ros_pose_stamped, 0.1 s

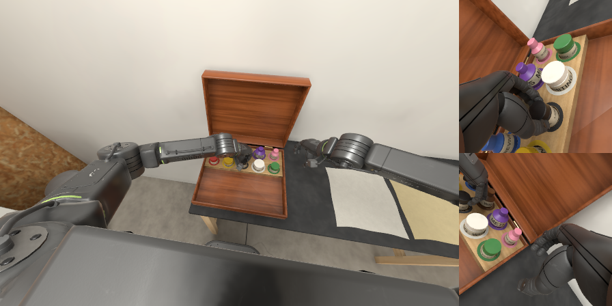R 470 -211 998, 0 0 -100, 94 33 0, 46, tips 12 10 105, 20 69 105, 6 68 105, -8 34 55, -18 33 50. L 490 -3 900, 0 0 -100, -74 68 0, 23, tips 12 -19 104, 19 -55 106, 6 -55 105, -9 -36 47, -18 -35 42. Base. Head 8 55. Camera 125 9 1478, 56 8 -82, 14 -99 0
right_pose: {position: {x: 0.4703, y: -0.2108, z: 0.9977}, orientation: {x: 0.577, y: 0.817, z: -0.001, w: 0.003}}
right_gripper: {position: 0.0460}
right_thumb: {thumb_x: 0.0123, thumb_y: 0.0097, thumb_z: 0.1047}
right_index: {index_x: 0.0195, index_y: 0.0686, index_z: 0.1053}
right_middle: {middle_x: 0.0057, middle_y: 0.0681, middle_z: 0.1053}
right_ring: {ring_x: -0.0084, ring_y: 0.0341, ring_z: 0.0555}
right_little: {little_x: -0.0182, little_y: 0.0328, little_z: 0.0500}
left_pose: {position: {x: 0.4902, y: -0.0033, z: 0.8996}, orientation: {x: 0.403, y: -0.915, z: -0.001, w: 0.001}}
left_gripper: {position: 0.0231}
left_thumb: {thumb_x: 0.0118, thumb_y: -0.0195, thumb_z: 0.1043}
left_index: {index_x: 0.0193, index_y: -0.0555, index_z: 0.1059}
left_middle: {middle_x: 0.0056, middle_y: -0.0549, middle_z: 0.1053}
left_ring: {ring_x: -0.0086, ring_y: -0.0358, ring_z: 0.0467}
left_little: {little_x: -0.0183, little_y: -0.0354, little_z: 0.0424}
base: {forward: 0.0000, left: 0.0000, turn_left: 0.000}
head: {pan: 0.141, tilt: 0.961}

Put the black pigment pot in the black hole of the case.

right_pose: {position: {x: 0.4702, y: -0.2109, z: 0.9977}, orientation: {x: 0.577, y: 0.817, z: -0.001, w: 0.003}}
right_thumb: {thumb_x: 0.0122, thumb_y: 0.0098, thumb_z: 0.1047}
right_middle: {middle_x: 0.0056, middle_y: 0.0681, middle_z: 0.1052}
right_little: {little_x: -0.0179, little_y: 0.0328, little_z: 0.0495}
left_pose: {position: {x: 0.4901, y: -0.0031, z: 0.8950}, orientation: {x: 0.403, y: -0.915, z: -0.001, w: 0.001}}
left_gripper: {position: 0.0079}
left_thumb: {thumb_x: 0.0145, thumb_y: -0.0384, thumb_z: 0.0993}
left_index: {index_x: 0.0178, index_y: -0.0437, index_z: 0.1025}
left_middle: {middle_x: 0.0054, middle_y: -0.0481, middle_z: 0.1027}
left_ring: {ring_x: -0.0087, ring_y: -0.0360, ring_z: 0.0465}
left_little: {little_x: -0.0180, little_y: -0.0354, little_z: 0.0424}
base: {forward: 0.0000, left: 0.0003, turn_left: 0.000}
